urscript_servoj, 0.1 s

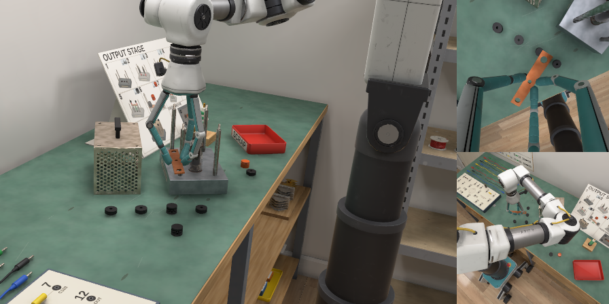R joints 61 33 -81 108 -115 91 41, 393 -38 145, 0 -1 -100, -85 -52 1, 16, tips 0 -20 199, 7 8 197, -9 8 197. Torso joints 540. Base. Camera 8 906 560, 27 -89 -36, -94 -32 9
servoj([1.0588, 0.5723, -1.4065, 1.8768, -2.0153, 1.5915, 0.7160])
rq_move(232)
set_thumb([0.000, -0.020, 0.199])
set_index([0.007, 0.008, 0.197])
set_middle([-0.009, 0.008, 0.197])
set_torso([0.540])
set_base([0.000, 0.000, 0.0000])

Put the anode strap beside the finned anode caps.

servoj([0.9743, 0.5606, -1.4529, 1.7910, -2.1082, 1.4807, 0.6738])
rq_move(253)
set_thumb([0.000, -0.010, 0.196])
set_index([0.003, 0.002, 0.194])
set_middle([-0.006, 0.002, 0.195])
set_base([0.000, 0.000, 0.0001])
